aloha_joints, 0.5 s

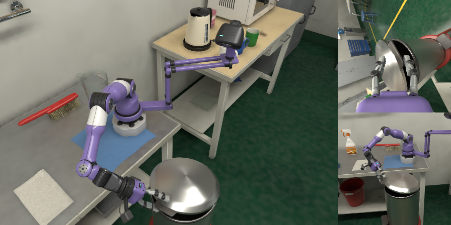R joints 14 57 71 -68 31 30, 422 113 870, 14 78 -60, 14 -62 -77, 44. Camera 813 108 1645, -72 6 -69, 8 100 0
[0.249, 1.000, 1.239, -1.181, 0.537, 0.522, 0.54]

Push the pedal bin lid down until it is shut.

[0.263, 1.210, 1.034, -1.228, 0.540, 0.695, 0.53]
